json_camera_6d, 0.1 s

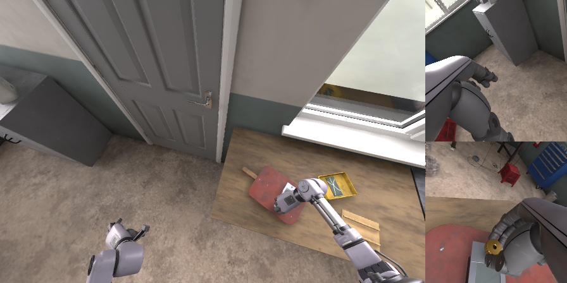R 352 341 831, 2 46 89, -88 44 -21, 18, tips 14 30 124, 22 64 125, 5 62 125, -11 40 62, -27 37 56. L -348 368 681, -5 35 94, 92 39 -10, 96, tips 15 12 123, 26 -105 124, 5 -106 125, -16 -106 122, -40 -102 103. Base. Head -15 63. Camera 953, 0 -46 -89
{"right": {"position": [0.352, 0.341, 0.831], "rotation": [0.482, 0.776, -0.406, -0.876, 0.435, -0.208], "gripper": 0.018, "thumb": [0.014, 0.030, 0.124], "index": [0.022, 0.064, 0.125], "middle": [0.005, 0.062, 0.125], "ring": [-0.011, 0.040, 0.062], "little": [-0.027, 0.037, 0.056]}, "left": {"position": [-0.348, 0.368, 0.681], "rotation": [0.397, -0.854, 0.335, 0.917, 0.387, -0.099], "gripper": 0.096, "thumb": [0.015, 0.012, 0.123], "index": [0.026, -0.105, 0.124], "middle": [0.005, -0.106, 0.125], "ring": [-0.016, -0.106, 0.122], "little": [-0.040, -0.102, 0.103]}, "base": [0.000, 0.000, 0.000], "head": [-0.261, 1.099]}

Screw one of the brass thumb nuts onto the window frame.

{"right": {"position": [0.352, 0.343, 0.832], "rotation": [0.002, 0.891, -0.453, -1.000, 0.005, 0.007], "gripper": 0.002, "thumb": [0.018, 0.050, 0.118], "index": [0.021, 0.052, 0.122], "middle": [0.005, 0.053, 0.121], "ring": [-0.011, 0.041, 0.059], "little": [-0.027, 0.037, 0.055]}, "left": {"position": [-0.349, 0.368, 0.681], "rotation": [0.398, -0.854, 0.336, 0.916, 0.388, -0.097], "gripper": 0.096, "thumb": [0.015, 0.012, 0.123], "index": [0.026, -0.105, 0.124], "middle": [0.005, -0.106, 0.125], "ring": [-0.016, -0.106, 0.122], "little": [-0.040, -0.102, 0.103]}, "base": [0.000, 0.000, 0.000], "head": [-0.260, 1.099]}
